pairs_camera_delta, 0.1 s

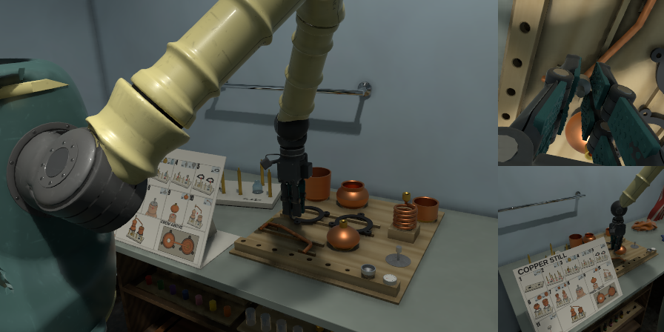R 120 111 1176, 6 94 33, 48 -32 82, 13. Camera 1397, -6 -94 -34

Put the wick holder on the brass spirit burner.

position x=-30 y=-22 z=+42 rotation rx=+0.3 ry=-1.2 rz=-0.4 grip=-13
